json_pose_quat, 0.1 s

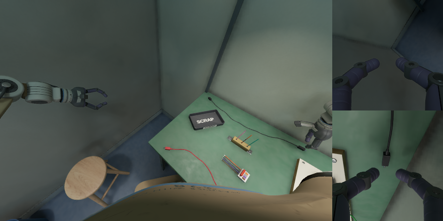R 188 -749 839, -19 -27 -94, 72 -69 5, 23, tips 0 -20 146, 0 20 147. L 568 243 940, 42 -62 -66, -77 15 -62, 23, tips 0 20 146, 0 -19 147. Base. Camera 95 -15 1372, 61 -11 -78, -17 -99 0
{"right": {"position": [0.188, -0.749, 0.839], "rotation": [0.087, 0.909, 0.383, -0.142], "gripper": 0.023, "thumb": [0.000, -0.020, 0.146], "index": [0.000, 0.020, 0.147]}, "left": {"position": [0.568, 0.243, 0.940], "rotation": [0.002, -0.505, 0.759, -0.411], "gripper": 0.023, "thumb": [0.000, 0.020, 0.146], "index": [0.000, -0.019, 0.147]}, "base": [0.000, 0.000, 0.000]}

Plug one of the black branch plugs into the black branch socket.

{"right": {"position": [0.189, -0.750, 0.831], "rotation": [0.069, 0.906, 0.386, -0.160], "index": [0.000, 0.019, 0.147]}, "left": {"index": [0.000, -0.020, 0.147]}}
